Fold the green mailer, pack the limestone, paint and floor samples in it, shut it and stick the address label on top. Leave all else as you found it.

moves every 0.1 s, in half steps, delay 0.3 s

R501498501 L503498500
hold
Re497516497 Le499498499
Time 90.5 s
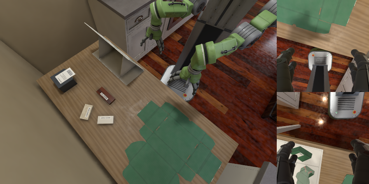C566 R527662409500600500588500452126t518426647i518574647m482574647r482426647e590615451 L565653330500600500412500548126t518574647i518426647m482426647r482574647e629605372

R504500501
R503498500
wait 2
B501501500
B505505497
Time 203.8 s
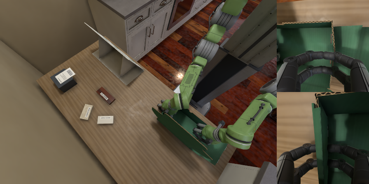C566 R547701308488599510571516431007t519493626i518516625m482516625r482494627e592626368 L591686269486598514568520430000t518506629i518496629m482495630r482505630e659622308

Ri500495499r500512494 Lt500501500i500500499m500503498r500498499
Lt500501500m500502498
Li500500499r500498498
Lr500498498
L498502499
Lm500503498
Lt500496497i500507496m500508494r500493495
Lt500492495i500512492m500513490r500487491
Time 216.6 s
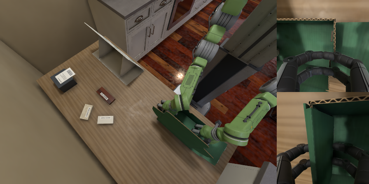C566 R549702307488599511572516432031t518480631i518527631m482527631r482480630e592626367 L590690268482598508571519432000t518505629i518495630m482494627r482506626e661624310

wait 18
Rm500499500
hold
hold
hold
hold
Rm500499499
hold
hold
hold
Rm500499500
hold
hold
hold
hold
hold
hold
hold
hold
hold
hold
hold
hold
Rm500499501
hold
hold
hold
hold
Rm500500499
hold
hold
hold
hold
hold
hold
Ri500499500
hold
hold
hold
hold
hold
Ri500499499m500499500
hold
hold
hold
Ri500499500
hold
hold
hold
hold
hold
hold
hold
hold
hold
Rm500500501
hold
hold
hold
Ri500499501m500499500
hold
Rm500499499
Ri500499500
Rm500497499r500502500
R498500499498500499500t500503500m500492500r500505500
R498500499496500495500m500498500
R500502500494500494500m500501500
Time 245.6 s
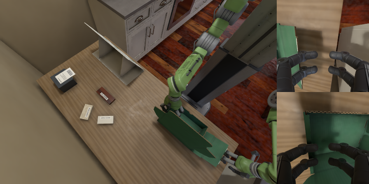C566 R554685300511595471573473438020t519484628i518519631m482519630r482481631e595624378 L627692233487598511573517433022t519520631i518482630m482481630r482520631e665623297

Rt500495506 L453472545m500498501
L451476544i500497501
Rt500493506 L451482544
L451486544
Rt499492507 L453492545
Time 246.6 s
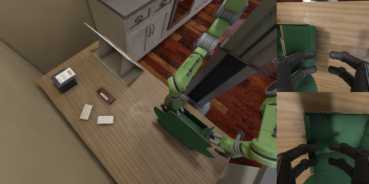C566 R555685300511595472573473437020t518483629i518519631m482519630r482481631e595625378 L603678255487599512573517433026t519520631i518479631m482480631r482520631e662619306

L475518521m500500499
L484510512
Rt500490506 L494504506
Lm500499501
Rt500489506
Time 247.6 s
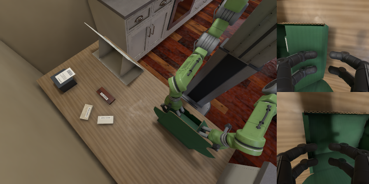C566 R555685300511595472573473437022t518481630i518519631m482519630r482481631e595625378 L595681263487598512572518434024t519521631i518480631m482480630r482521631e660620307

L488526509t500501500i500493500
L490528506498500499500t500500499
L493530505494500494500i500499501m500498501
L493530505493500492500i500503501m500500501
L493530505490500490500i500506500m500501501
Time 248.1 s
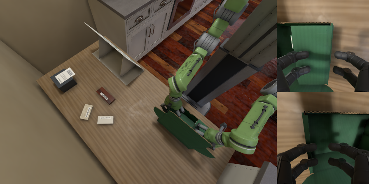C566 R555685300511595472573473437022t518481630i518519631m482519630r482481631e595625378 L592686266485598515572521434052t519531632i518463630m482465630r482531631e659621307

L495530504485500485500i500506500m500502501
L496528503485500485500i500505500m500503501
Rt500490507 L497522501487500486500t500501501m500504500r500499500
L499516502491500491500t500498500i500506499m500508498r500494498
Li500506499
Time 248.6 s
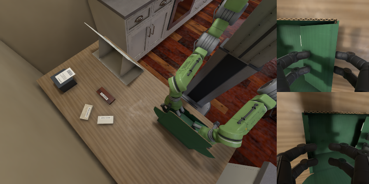C566 R555685300511595472573473437022t518481630i518519631m482519630r482481631e595625378 L591694267493600507573510432048t519531631i518467630m482465630r482531631e656623307

hold
Rt500489506 Lt500497499i500504499r500494498
Lm500503500r500494499
Lt500499500i500501500m500501500r500496500
Lt500500501m500499500r500498500
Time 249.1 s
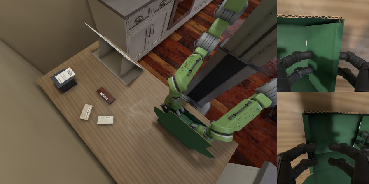C566 R555685300511595472573473437022t518481631i518519631m482519630r482481631e595625378 L591697267500600500573500432043t519530631i518471629m482471629r482530630e655623308

L497502501497500501500t500499500i500501500m500501500r500496499
L498502499492500507500t500495498i500507498m500507498r500490497
L499504497485500515500t500494498i500508498m500509497r500489497
L500504496479500518500t500491497i500512497m500511497r500486496
Rt500490506 L500502496475500521500t500492498i500511497m500509498r500486496
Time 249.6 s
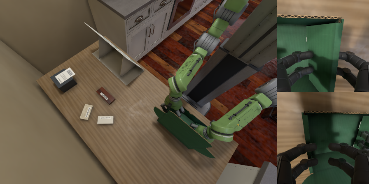C566 R555685300511595472573473437023t518481631i518519631m482519630r482481631e595625378 L591697266500600500573500432042t519530631i518472629m482472629r482529630e655624308

L498502495474500522500t500493498i500511497m500508498r500486495
L498502495472500521500t500493499i500510497m500507498r500486495
L499500493471500520500t500492499i500510497m500507498r500486494
Rt500491506 L499502493471498520500t500493499i500510498m500508498r500486494
L503504490471498520500t500493498i500512497m500509497r500486493
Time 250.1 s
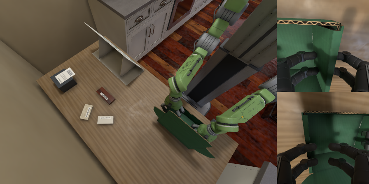C566 R555685299511595472573474437023t518480631i518519631m482519630r482481631e595625378 L591698264483597481574500432024t519521628i518482627m482485626r482520629e667628316

L504506489471498520500i500513496m500510495r500486492
L504508489472498519500t500493498m500510493r500485491
L505510487474498515500i500514496m500511492r500485490
L507512488481498510500i500515497m500512492
Lt500493497i500516496m500513491r500485489
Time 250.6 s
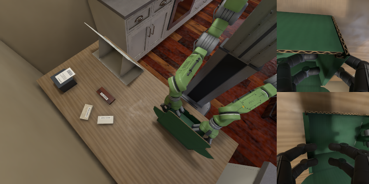C566 R555685300511595472573473438022t518481631i518519631m482519630r482481631e595625378 L591697262467585459575498434020t519518628i518482626m482487628r482516630e679630323

L508512489t500492496i500517495m500512493r500484489
L508514489
L508514489494500499500t499491495i500519494m500514492r500483488
hold
Rt500488505 Lt500490495i500520494m500515491r500481487
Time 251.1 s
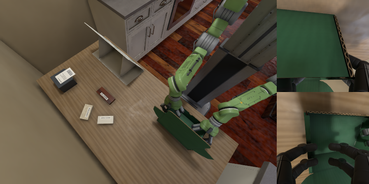C566 R555685300511595471573473438021t518482631i518519631m482519630r482481631e595625378 L591696262460577449576497435020t519517628i518481625m482487627r482515630e683631325

hold
L508512489t500489495i500521493m500516490r500480486
L507510490496502498500
Rt500488506 L505506491498504499500t500489494i500523492m500518489r500479485
L504502493498506499500t501488494i500523491r500479484
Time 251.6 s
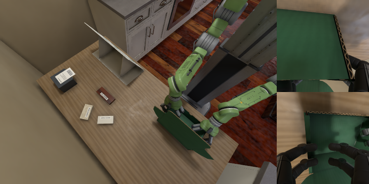C566 R555685300511595471573473438022t518482630i518519631m482519630r482481631e595625378 L591696261460576449576497436019t519516627i518481625m482486627r482515630e684631325

Rt500488506 L503498495498506499500t501488493i500524490m500519488r500478483
L500498496499506502500
Lt499487494i500517492m500520489r500478485
L499496497499502502500
Li500518491
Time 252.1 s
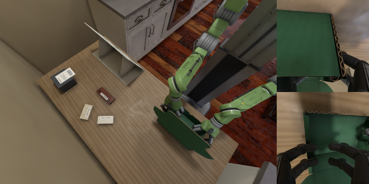C566 R555685299511595472573473437023t518480630i518519631m482519630r482481631e595625378 L592696261459577451574498433005t519512626i518491623m482490625r482511628e684631326

L500498496501502503500i500519489m500521486r500477482
Rt500490506 Lm500521485
Li500520488
L500498496499502502500
Rt500490506
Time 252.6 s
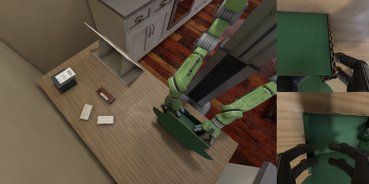C566 R555685299511595472573473437024t518480630i518519631m482519630r482481631e595625378 L592696261456576453572499431005t518511628i518490626m482490628r482511630e685631326

L500500496500500500500
hold
Rt500490507
Lt501489492i500519488m500519486r500479484
L498504495496500500500t501492495i500515492m500515490r500483488
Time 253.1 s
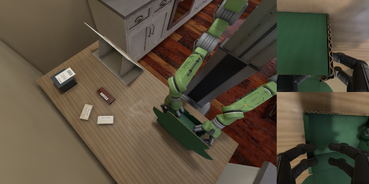C566 R555685299511595472573473437023t518480630i518519631m482519630r482481631e595625378 L592696261455577454572500430005t518511628i518490626m482490628r482511630e685631326

Rt500490506 L497510494493500501500t501494496i500512494m500512492r500486490
L497518494493500501500t500496497i500510496m500510494r500488492
L497524494493500501500t500497498i500509497m500508495r500490493
L497530494493500501500t500497500i500508498m500507497r500491495
Rt501491505 L499536493493502501500t500498500i500506499m500506498r500491495
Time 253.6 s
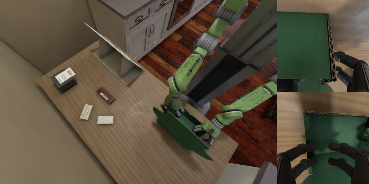C566 R555685299511595472573473438023t518481631i518519631m482519630r482481631e595625378 L591696261455575452572498430006t519511627i518490626m482490628r482511630e685631326

L499536493494502503500i500505499m500505499r500492496
Rt501492505 L500534496494500503500
L500536496494500503500
Rt500492504 L503538495494502503500t500499500m500504498r500493497
L503538495
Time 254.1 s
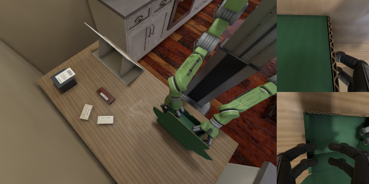C566 R555685299511595471574473438023t519480631i518519631m482519630r482481631e595625378 L590699260453571448572496430006t519511627i518490627m482490627r482512628e685632326

Rt500493504 Li500504499
Lm500503499
Li500503499
Rt500494504
hold
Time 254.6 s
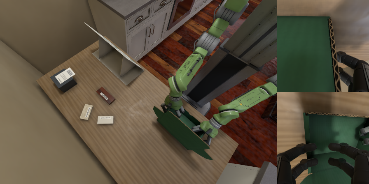C566 R555685299511595471574473438024t518480631i518519631m482519630r482481631e595625377 L590699260453572449571497429006t519513627i518491627m482491626r482513628e684632326

Rt500494503
hold
Rt500495503
hold
Lt500498500i500502499m500502500r500494498
Lt500499500i500501500m500501500r500498500
L506534494t500501500i500499500m500499500r500500501
Rt501495504 Lt500501500m500498500r500501500
Rt501495504 L504534493t500502500i500498500m500497500r500501500
L504526493492496507500t500502500i500497500m500497500r500502499
Rt500495504 L503516495494496506500t500503500i500497500m500497500r500502500
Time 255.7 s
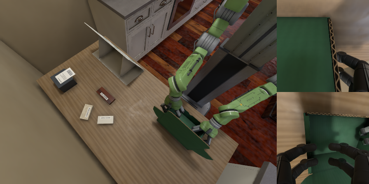C566 R555685300511595471574473438023t518481630i518519631m482519630r482481631e595625378 L590699260453572450570496429007t519514628i518491627m482491627r482514629e684632326

L501494494501496503500r500502500
L500470491505496498500t500501500r500501500
L499446490513496493500t500501501i500497502m500497502r500501501
Rt500493505 L498438495522498485500t500501502i500495503m500496503
L497442496525498479500m500496503
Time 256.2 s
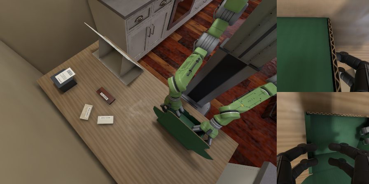C566 R554685300511595472573473438021t519482629i518519631m482519630r482481631e595625378 L590698260455576453570497429014t519517628i518487627m482487627r482517628e684632326

L498452499524500477500i500497502m500497502r500501501
L500458500524500477500t500501501i500498501m500498501
Rt500492505 L501464503522500480500m500498501
L501478503513502489500
hold
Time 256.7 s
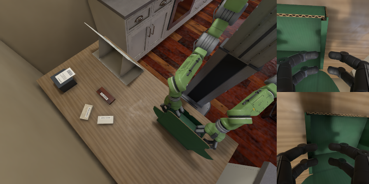C566 R554685300511595472573473438021t519482629i518519631m482519630r482481631e595625378 L591685260467588467572500430020t519518630i518483630m482483630r482518630e676627322

L498498499501500498500
Rt500492506
hold
hold
Rt500492506
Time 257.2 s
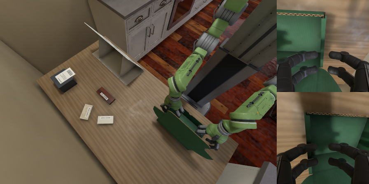C566 R554685300511595472573473438022t518482630i518519631m482519630r482481631e595625378 L591681260476594476572500430022t519519630i518482630m482481631r482519630e670625318

hold
Rt500491506 L498502499
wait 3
R503496504t500484505i500506500m500506500r500494500 L508494507499500502500
R500476504t500477504i500511500m500512500r500488500 L515488515496500503500
R484464512500498500500t500472505i500516506m500516506r500484506 L523482521495500504500
R468458521502498501500t500485507i500516513m500516513r500483513 L529480527494500506500
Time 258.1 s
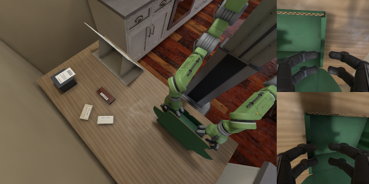C566 R555685300511595472573473438022t518481630i518519631m482519630r482481631e595625378 L591681260476594476572500430022t519519630i518482630m482481631r482519630e670625318

R447470535506500501500t500495511i500511513m500511513r500489513 L532478529493500505500
R428486545508500502500t500503508i500508509m500508509r500492509 L530478528493500505500
R414494549510498503500t500504505 L529480527494500506500
R409498551511498506500t500503501i500502501r500498501 L529482527494500506500
R407500550511500506500 L530480525494500506500
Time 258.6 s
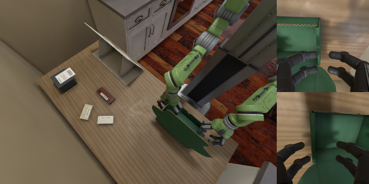C566 R547677304511596474574475437072t518452642i518540642m482540642r482460642e592622377 L597676265472592471572500430022t519519630i518482630m482481631r482519630e680624324

R406500547509500505500 L531480526494500506500e547498523
R406500540507500504500 L530480528492500507500
R406502531507500504500 L529480527493500505500
R416502520504502505500 L524482522495500504500
R433504514 L520488518495500504500
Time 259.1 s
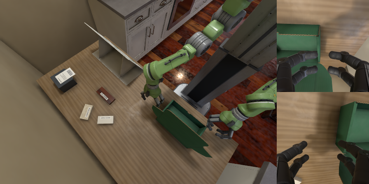C566 R522677317509598482575482437071t518456646i518543646m482544646r482457646e580620373 L605670272467588466572500430022t519519630i518482630m482481631r482519630e693622331

R464502508 L513494509
R489498503
R502498501501500503500
R503498499
hold
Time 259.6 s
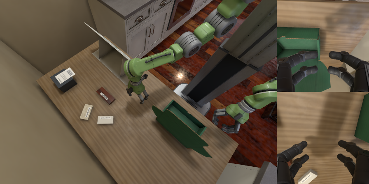C566 R503678323508599485575484435071t518456646i518544646m482544646r482457646e566616369 L610666277463585462572500430022t519519630i518482630m482481631r482519630e703619334

hold
R501500498
L502498501
R503498499
L504500502
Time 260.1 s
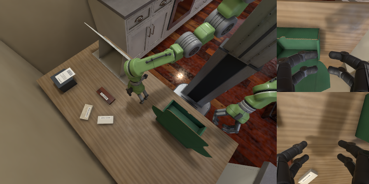C566 R502678323507599485575485436071t518456646i518544646m482544646r482457646e566617369 L611666277463585462572500430022t519519630i518482630m482481631r482519630e703619334

hold
hold
B501498503
B504490510
B508480521
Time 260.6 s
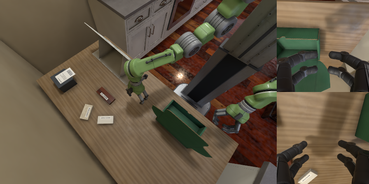C566 R502678322507599485575485435071t518456646i518544646m482544646r482457646e566617369 L611666277463585462572500430022t519519630i518482630m482481631r482519630e703619334

B513470532
B517462541
B521454549
B524448555
B526445559
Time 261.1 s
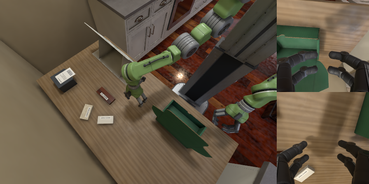C566 R499677316507599486579486440071t518456646i518544646m482544646r482457646e558617366 L610666277465585460576500435022t519519630i518482630m482481631r482519630e697619340

B527444562
B527444562
B526445559
B524449555
B521455549
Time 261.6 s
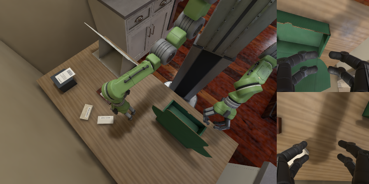C566 R483678296510599487588485456071t518456646i518544646m482544646r482457646e531617354 L600666279474585454586499450022t519519630i518482630m482481631r482519630e672619358

B517462541
B513470532
B508480522
B504491511
hold
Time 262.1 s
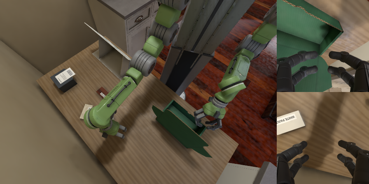C566 R472678270513599490596485475071t518456646i518544646m482544646r482457646e509617338 L589666277484585450595499469022t519519630i518482630m482481631r482519630e646619370

hold
hold
hold
hold
R476504515501500502500
